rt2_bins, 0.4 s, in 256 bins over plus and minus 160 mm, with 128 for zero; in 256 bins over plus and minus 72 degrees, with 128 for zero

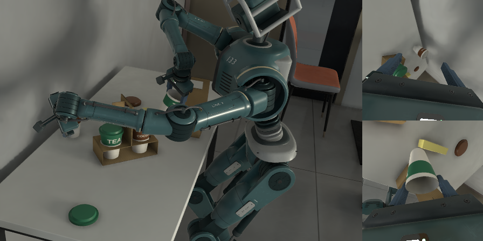R 289 -88 176, 5 -44 -90, 63 -68 37, 71. L 669 243 236, 29 -75 -60, 42 -46 78, 102. Base. Camera 404 1436 900, -8 -88 -48, -99 5 9

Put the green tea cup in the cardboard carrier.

0 81 120 132 113 156 165 93 128 128 128 128 128 128 20 128 128 128
